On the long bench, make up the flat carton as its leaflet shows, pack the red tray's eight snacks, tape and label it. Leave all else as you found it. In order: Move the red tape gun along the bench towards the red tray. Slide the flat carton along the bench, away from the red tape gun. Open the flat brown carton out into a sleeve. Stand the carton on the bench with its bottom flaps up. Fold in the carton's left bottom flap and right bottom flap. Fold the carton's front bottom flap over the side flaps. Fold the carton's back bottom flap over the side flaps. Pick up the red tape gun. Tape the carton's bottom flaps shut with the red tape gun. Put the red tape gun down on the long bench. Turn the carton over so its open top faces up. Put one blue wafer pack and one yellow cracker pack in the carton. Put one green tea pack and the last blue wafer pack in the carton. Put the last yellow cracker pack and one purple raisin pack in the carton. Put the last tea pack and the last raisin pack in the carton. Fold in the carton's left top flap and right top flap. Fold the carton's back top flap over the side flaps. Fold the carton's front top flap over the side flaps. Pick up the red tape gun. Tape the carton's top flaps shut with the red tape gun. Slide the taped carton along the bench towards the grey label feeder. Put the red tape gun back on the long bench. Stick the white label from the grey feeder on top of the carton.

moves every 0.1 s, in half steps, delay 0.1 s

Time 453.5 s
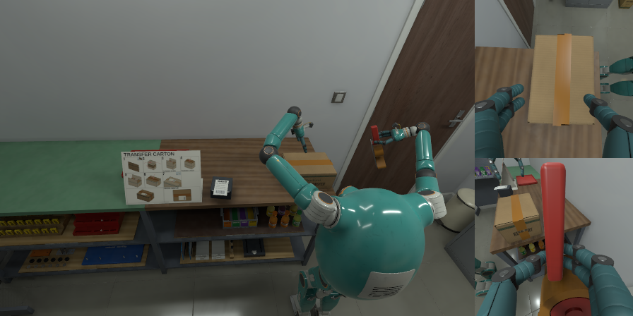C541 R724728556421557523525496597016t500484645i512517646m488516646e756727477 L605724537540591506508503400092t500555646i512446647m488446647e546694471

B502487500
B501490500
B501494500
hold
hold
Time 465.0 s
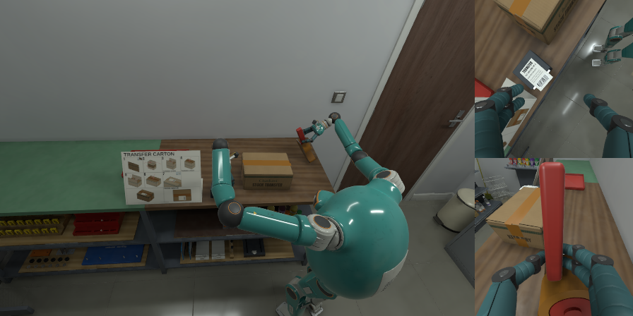C541 R613742569424561477468496595016t500483645i512516646m488515646e684733518 L494723465510597523556514418092t500555646i512446647m488446647e502683380

R478510472507470484500
R481512469508470486500
R483514466509470486500e478484504
R486514463509468486500e487482505
R491512461510468487500e495482504
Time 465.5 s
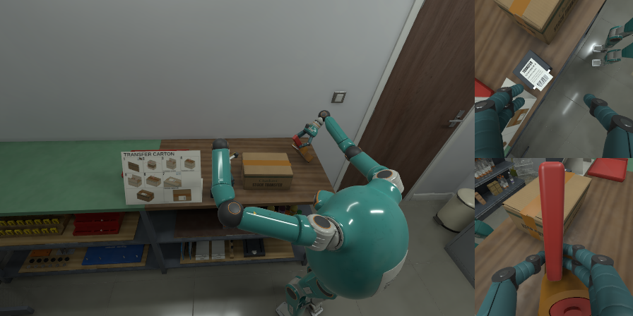C541 R607746561443573462441497581016t500483645i512516646m488515646e675727520 L494723465510597523556514418092t500555646i512446647m488446647e502684380

R498514460513468489500e503482503
R504516460513468489500e510484505
R508520458513468489500e515486505
R512520459513466489500e519488504
R515516460513468491500e520488503 L500498500
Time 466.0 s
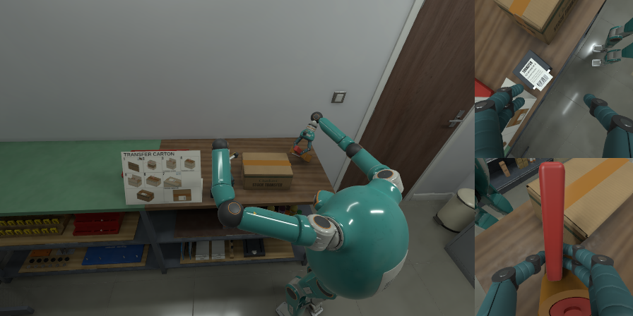C541 R607752549465582455419497559016t500483645i512516646m488515646e676723521 L494723465510597523556514418092t500555646i512446647m488446647e502684380

R520520462514468492500e524492501
R522522463515468494500e529490502
R526522467515470494500e532488500
R529522470515470494500e534486500
R532522473515472494500e536492499
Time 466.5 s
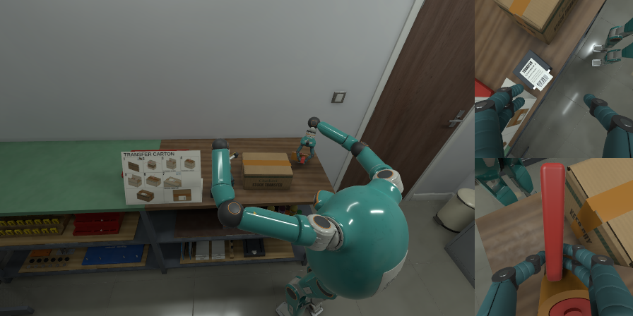C541 R613758539485590459405498531016t500483645i512516646m488515646e683720522 L494723465510597523556514418092t500555646i512446647m488446647e502684380

R533524474516472496500e535502497
R534526478516474498500e536506494
R536522482515476499500e538502492
R535524484515476499500
R532526488515478501500
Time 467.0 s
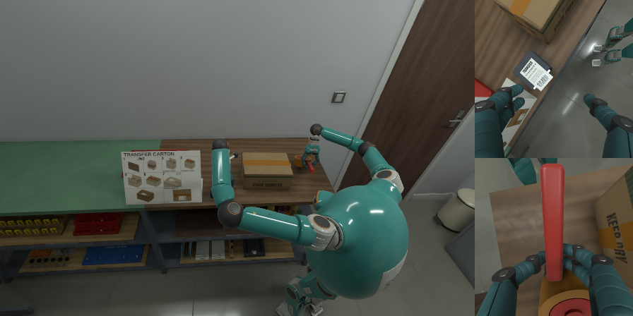C541 R623765533498595470400499505016t500483645i512516646m488515646e693720521 L494723465510597523556514418092t500555646i512446647m488446647e502683380

R532528490516480502500
R529526493516482502500
R526528496516484502500
R523528498514488503500
R521528498514490503500
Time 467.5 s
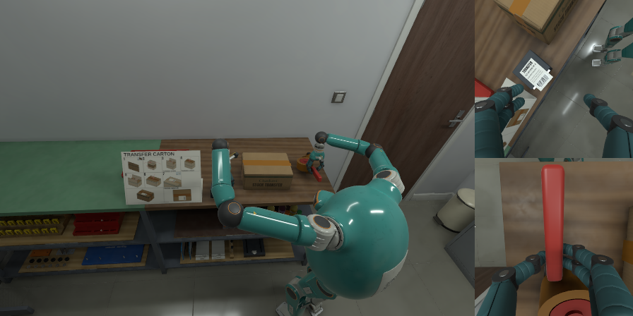C541 R632773530502599485401499486016t500483645i512516646m488515646e702721518 L494723465510597523556514418092t500555646i512446647m488446647e502684380

R515528501516492502500
R509528501516494502500
R507526502514498503500
R503516501
hold
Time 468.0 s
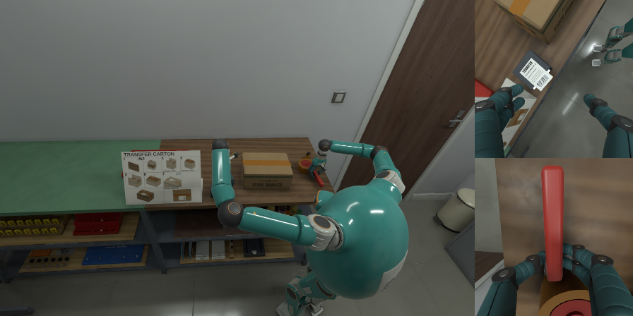C541 R635781531500600499402500479016t500483645i512516646m488515645e709723516 L494723465510597523556514418092t500555646i512446647m488446647e502684380

hold
hold
R500500500500498500500t500514495i500489496m500487495
Rt500499500i500499500m500499500
R500500500500500500500t500499500i500501500m500501500
Rt500498500i500503500m500503500
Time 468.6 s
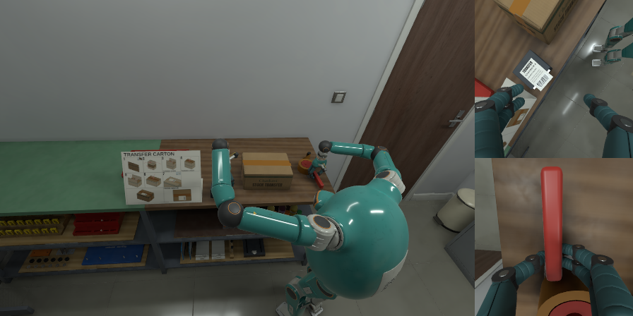C541 R636782531500600500402500478018t500482646i512517646m488516646e709723516 L494723465510597523556514418092t500555646i512446647m488446647e502684380

R500498500t500498500i500504500m500504500
Rt500493499i500508500m500508500
Rt500484500i500515500m500516501
Rt500486500
Ri500509500
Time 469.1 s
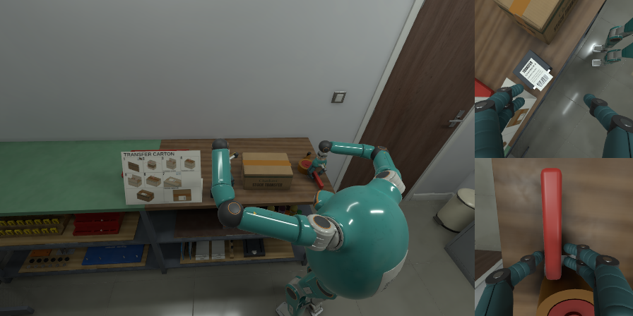C541 R635782531500600500402500479036t500473645i512526647m488525646e709723516 L494723465510597523556514418092t500555646i512446647m488446647e502684380

Rt500497500m500504500
Rm500502500
hold
R500484500
R500456500
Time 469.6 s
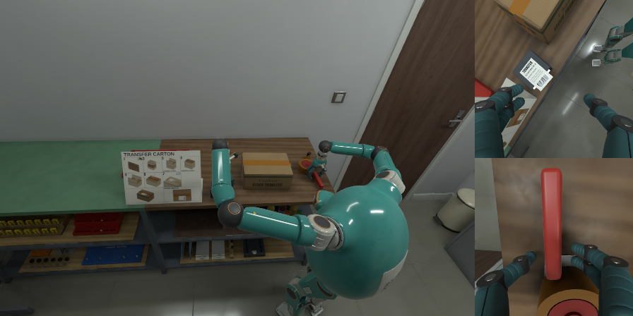C541 R636782531500600500402500479053t500464646i512534647m488534647e709723516 L494723465510597523556514418092t500555646i512446647m488446647e502684380

R500428500
R500406500501502502500
R497400497507512506500
R493406494515530516500
R488424492519542523500
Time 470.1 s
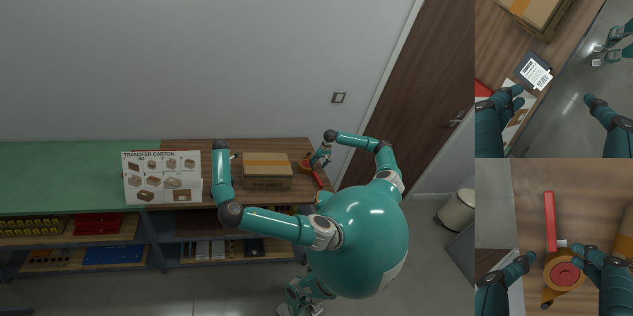C541 R635759531496600504401497486053t500464646i512534647m488534647e710714517 L494723465510597523556514418092t500555646i512446647m488446647e502683380

R483444489520546524500
R473458485521548526500
R460466481521550526500
R443476475521548526500
R428482470523548526500
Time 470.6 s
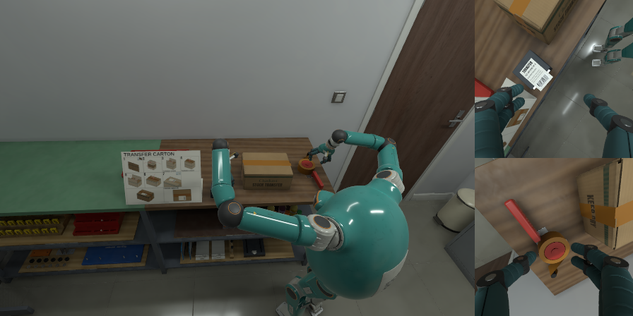C541 R627745527480593530408471527053t500464646i512534647m488534647e712709516 L494723465510597523556514418092t500555646i512446647m488446647e502684380

R417488463522548524500e388514532
R405494459520548524500e365490528
R400496457521548526500e349474520
R400496457523550526500e338464503
R399496455523550526500e331460484
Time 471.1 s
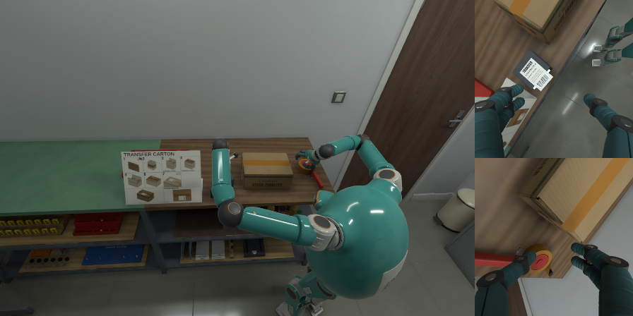C541 R602743517479578559437443553053t500464646i512534647m488534647e680709524 L494723465510597523556514418092t500555646i512446647m488446647e502684380

R397492454523548527500e334444463
R402498456521546526500e345432444
R405494459521546526500e355428425
R413496463518542523500e375444415
R422500466516536520500e397466416
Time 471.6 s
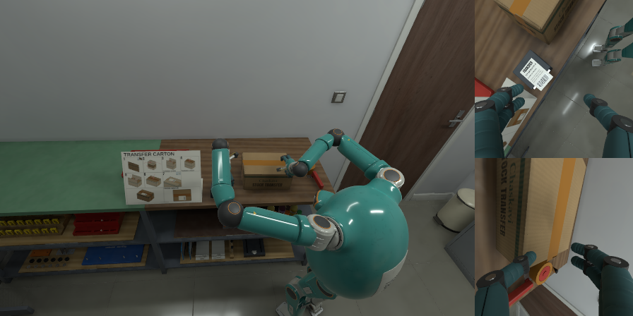C541 R574740506494559581480420557053t500464646i512534647m488534647e636693511 L494723465510597523556514418092t500555646i512446647m488446647e502683380

R435498471513528516500e422482425
R448498477509524513500e441490437
R467498487506516510500e463494454
R485500495e486496480
hold
